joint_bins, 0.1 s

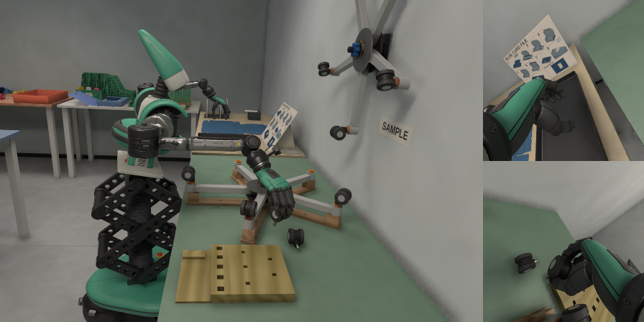R joints 96 116 -85 109 50 -68 70, 359 -685 129, 6 -14 -99, 37 -92 15, 42, tips 16 18 124, 21 73 125, 4 77 125, -13 69 121, -27 72 110. L joints 66 99 -39 116 91 -65 17, 479 400 207, 0 -1 -100, -100 9 0, 54, tips 15 -12 124, 21 -81 125, 4 -82 126, -12 -82 121, -27 -84 110. Torso joints 171. Base. Camera -95 -1515 590, 34 89 -31, 94 -34 6

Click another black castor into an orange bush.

127 124 130 133 128 131 124 73 128 128 128 128 128 128 128 128 128 128 128 128 128 128 128 128 128 128 128 128 128 128 143 128 128 128 128 128 128 128 128 128 128 128 128 128 128 128 128 128 128 128
